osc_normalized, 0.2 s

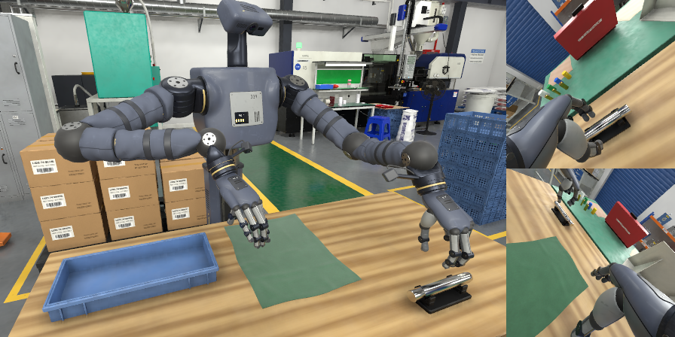R 472 -190 954, 1 0 -100, 96 28 1, 96, tips 15 -12 123, 21 106 124, 4 106 125, -13 107 122, -28 104 102. L 726 155 922, -1 0 -100, -99 16 1, 44, tips 15 -17 124, 23 -76 125, 6 -77 125, -10 -40 66, -21 -39 59. Base. Camera 995 -463 1310, -83 46 -33, 49 87 0

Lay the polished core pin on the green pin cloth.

[0.000, 0.000, 0.000, 0.000, 0.000, 0.000, -1.00, 0.000, 0.000, 0.000, 0.000, 0.000, 0.000, 0.000, 0.000, 0.000, 0.000, 0.000, 0.000, 0.000, 0.000, 0.000, 0.095, -0.073, -0.043, -0.003, -0.004, -0.013, 0.09, 0.000, 0.000, 0.000, 0.000, 0.000, 0.000, 0.000, 0.000, 0.000, 0.000, 0.000, 0.000, 0.000, 0.000, 0.000, 0.000, 0.000, 0.000]
